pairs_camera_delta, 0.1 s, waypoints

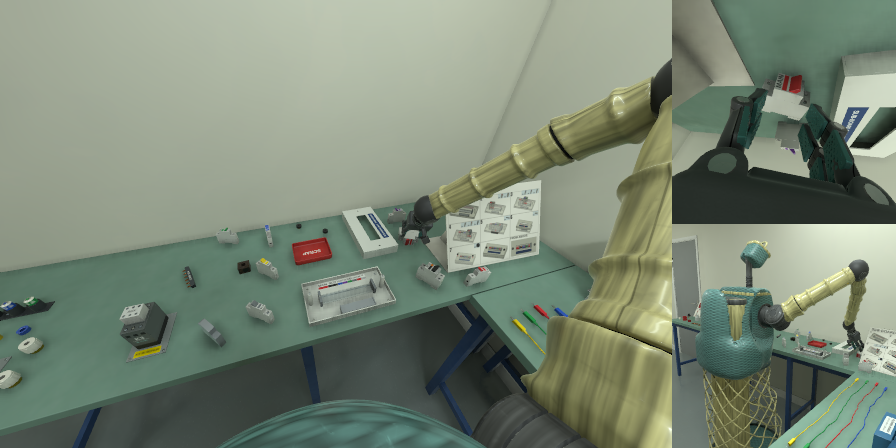R 312 27 912, 11 31 94, -98 -12 15, 54. Base. Camera 674, 0 -78 -62

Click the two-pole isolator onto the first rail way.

position x=+2 y=+13 z=+34 grip=+1 | base forward=+0 left=+0 turn_left=+0.0
